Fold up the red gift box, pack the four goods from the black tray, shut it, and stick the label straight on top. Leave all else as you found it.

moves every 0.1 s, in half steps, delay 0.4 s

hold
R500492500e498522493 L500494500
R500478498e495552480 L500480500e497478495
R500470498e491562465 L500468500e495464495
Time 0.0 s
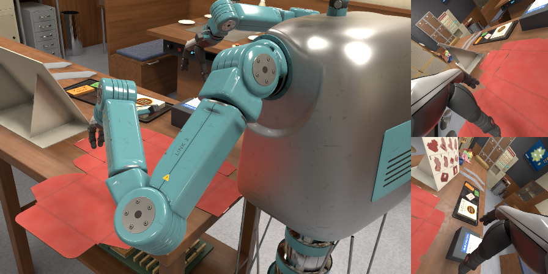C528 R498599538500600500440500580096t515488623i521606624m504606625e579558550 L448623450500600500560500420096t515512623i521394624m504394625e486602367

R500472500e489560456 L500470500e497462495
R500486502e485562453 L500484500e497476495
R500500502e488550466
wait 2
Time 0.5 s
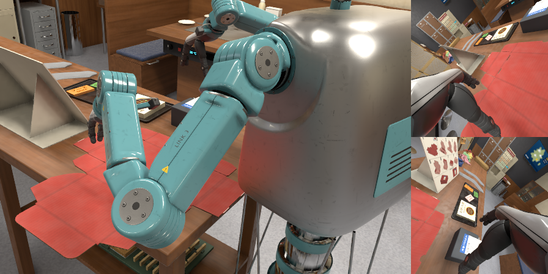C528 R498593537500600500440500580096t515488623i521606624m504606625e578569544 L448617450500600500560500420096t515512623i521394624m504394625e485595367

hold
hold
R500500500
B499497504
B497494510
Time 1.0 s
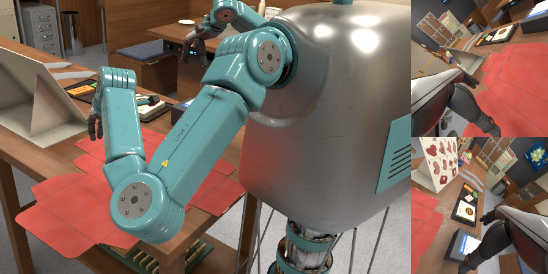C528 R498593538500600500440500580096t515488623i521606624m504606625e576576539 L448617450500600500560500420096t515512623i521394624m504394625e485594366

B495490516
B493486522
B492481529
B490478534
B489474539
B487471545
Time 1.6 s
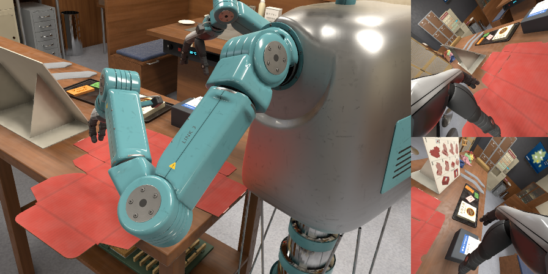C528 R498593535500600500437500578096t515488623i521606624m504606625e576576540 L451617446500600500563500422096t515512623i521394624m504394625e492594363

B486468550
B485464555
B484461560
B483459564
B482456567
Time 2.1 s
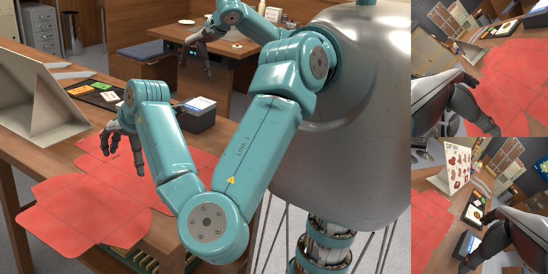C528 R499593527500600500427500569096t515488623i521606624m504606625e575576542 L464617432500600500573500431096t515512623i521394624m504394625e514594356

B481453571
B481451574
B480450577
B480449579
B479447581
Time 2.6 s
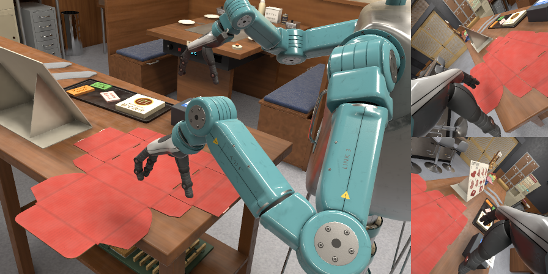C528 R503593512500600500412500548096t515488623i521606624m504606625e572576546 L494617411500600500588500453096t515512623i521394624m504394625e567594350

B479446582
B479445583
B479445584
B478445584
B478445584
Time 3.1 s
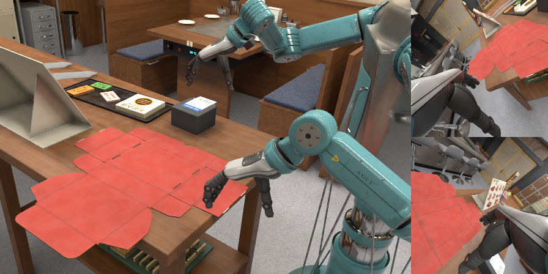C528 R512593496500600500402500519096t515488623i521606624m504606625e568576549 L534617397500600500598500481096t515512623i521394624m504394625e622594361

B479446583
B479447581
B480448579
B480449578
B480451575
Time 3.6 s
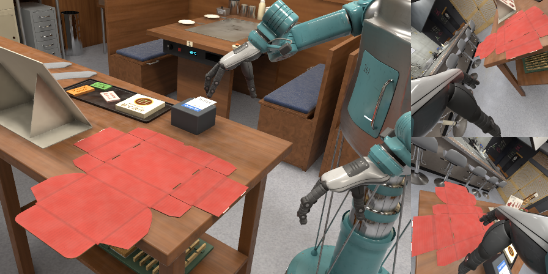C528 R527593483500600500401500487096t515488623i521606624m504606625e563575551 L580617396500600500599500513096t515512623i521394624m504394625e675594390

B481453572
B482455569
B483458565
B484461560
B485464556
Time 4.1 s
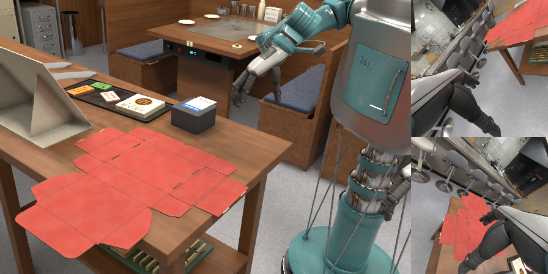C528 R542593476500600500408500461096t515488623i521606624m504606625e559576552 L616617407500600500592500539096t515512623i521394624m504394625e706594422

B486467551
B487470546
B488473541
B490477536
B491481530
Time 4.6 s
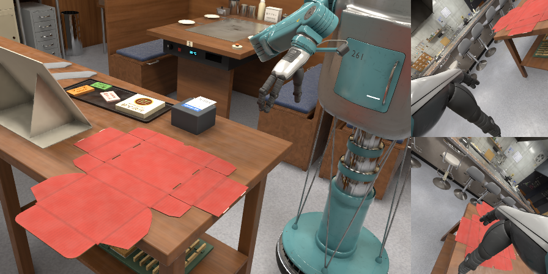C528 R557593474500600500420500440096t515488623i521606624m504606625e555576551 L645617424500600500580500561096t515512623i521394624m504394625e729594460

B493485524
B495489517
B497493511
B498497506
B502495503
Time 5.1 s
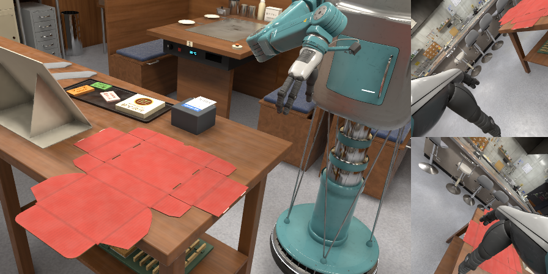C528 R566593474500600500430500428096t515488623i521606624m504606625e553576550 L661617438500600500570500572096t515512623i521394624m504394625e738594487

B508486504
B516473508
B522462512
B527455514
B530451516
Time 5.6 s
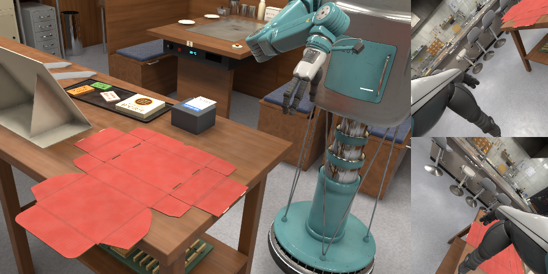C528 R569593474500600500433500425096t515488623i521606624m504606625e551576550 L665617442500600500567500575096t515512623i521394624m504394625e739594494

B530450516
B528453515
B524459513
B519468510
B512480506
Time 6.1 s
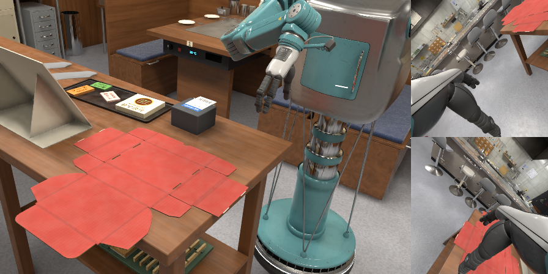C528 R547593475500600500437500422096t515488623i521606624m504606625e523576550 L644617448500600500563500578096t515512623i521394624m504394625e713594504

hold
B500500501
B500500501
B501498501
B502497500
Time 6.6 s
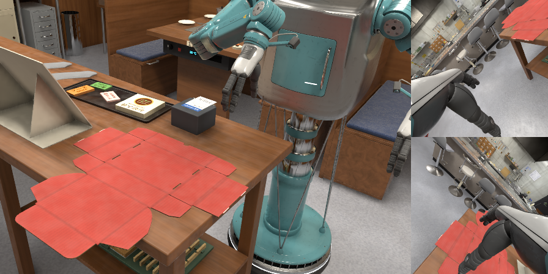C528 R529593475500600500440500420096t515488623i521606624m504606625e506576549 L628617451500600500560500580096t515512623i521394624m504394625e698594509

B502496501
B503495501
B503495502
B503494502
B504493502
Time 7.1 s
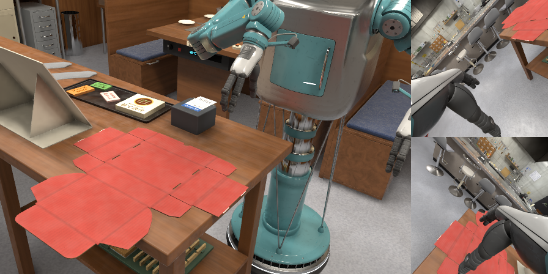C528 R529593474500600500440500420096t515488623i521606624m504606625e506576549 L628617451500600500560500580096t515512623i521394624m504394625e698594510

B504493502
B504493502
B505492502
B505492503
B505492503
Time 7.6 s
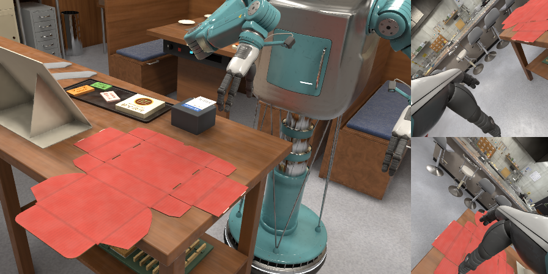C528 R527593474500600500441500419096t515488623i521606624m504606625e502576548 L625617452500600500559500581096t515512623i521394624m504394625e694594511

B505491503
B505491503
B505491503
B506491503
B506491503
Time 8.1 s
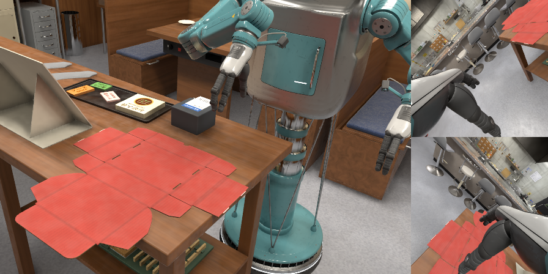C528 R523593474500600500442500419096t515488623i521606624m504606625e497576548 L622617453500600500558500581096t515512623i521394624m504394625e690594512

B505491502
B505491502
B505491503
B505492503
B505492503
